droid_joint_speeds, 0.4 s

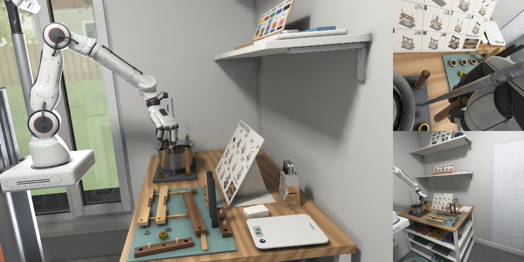R joints -19 11 119 -43 51 69, 544 113 198, -19 17 -97, 70 -66 -25, 9, tips 21 52 176, 35 82 178, 8 83 177, -15 61 79, -31 60 72. Torso joints 586. Base. Camera 656 -1246 554, 3 98 -21, 100 -5 -8

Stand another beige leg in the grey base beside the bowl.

[-0.35, 0.06, 0.09, -0.30, 0.32, 1.02, 1.00, 0.000, 0.000, 0.000, 0.000, 0.000, 0.000, 0.000, 0.000, 0.000, 0.000, 0.000, 0.000, 0.000, 0.000, 0.000, 0.000, 0.000, 0.000, 0.000]
